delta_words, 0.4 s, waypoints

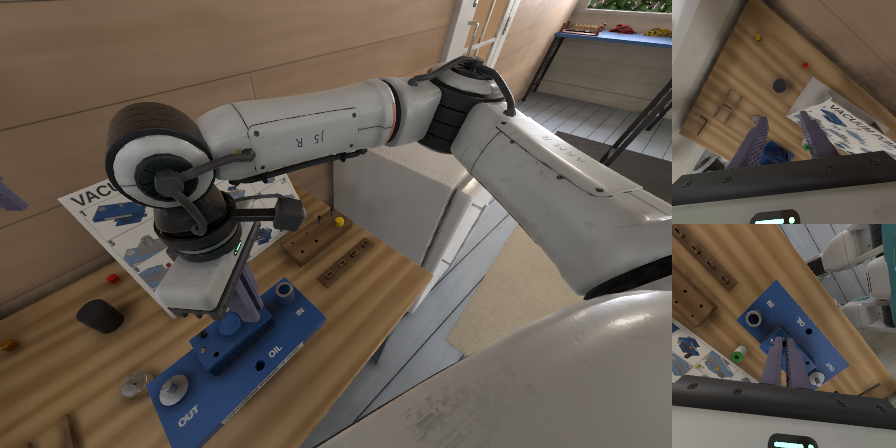R -127 353 163, 0 100 1, -8 1 -100, 7. L -454 223 226, 0 100 0, -1 0 100, 54. Base. Camera 1311, 0 72 70, 100 0 0

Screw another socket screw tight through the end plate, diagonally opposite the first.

R down 10 close 7 B500500500
